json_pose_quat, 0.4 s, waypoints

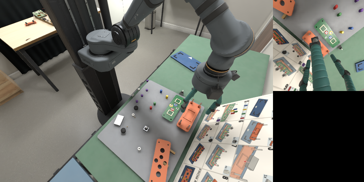R 612 -1 105, 1 0 -100, -100 0 -1, 99. Base. Camera 605 -362 572, -41 47 -78, 79 61 -5
{"arm": {"position": [0.612, -0.001, 0.105], "rotation": [0.001, -0.708, 0.706, -0.004], "gripper": 0.099}, "base": [0.000, 0.000, 0.000]}

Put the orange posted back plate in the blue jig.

{"arm": {"position": [0.613, 0.001, 0.095], "rotation": [0.002, -0.708, 0.706, -0.005]}}
